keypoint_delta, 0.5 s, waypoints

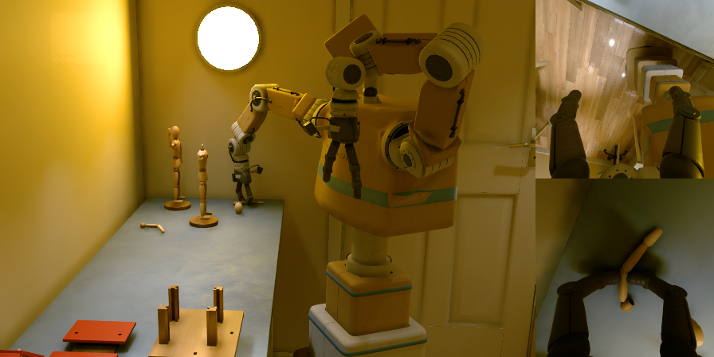R -80 662 2253, 10 99 5, 46 0 -89, 5, tips 0 -12 129, 0 9 129. L 161 324 1270, 0 100 0, -33 0 94, 126, tips 0 75 146, 0 -74 147. Base. Camera 660, 0 24 97, 100 -1 0

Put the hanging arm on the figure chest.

R501494500501501495497501503t500512493i500483489 L500500500500500500500500500 B500499500
